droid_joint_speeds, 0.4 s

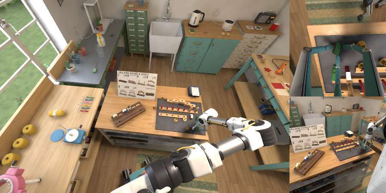R joints 29 106 -83 111 86 -36 -20, 215 -647 40, 0 0 -100, 89 46 0, 42, tips 0 -27 200, 23 14 199, -24 14 200. Torso joints 479. Base. Camera 50 -29 1175, 51 -23 -83, -40 -91 0

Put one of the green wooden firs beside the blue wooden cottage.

[0.00, -0.01, 0.00, -0.01, 0.00, 0.00, 0.00, 0.76, 0.000, 0.000, 0.000, 0.000, 0.000, 0.000, 0.000, 0.000, 0.000, 0.000, 0.000, 0.000, 0.000]
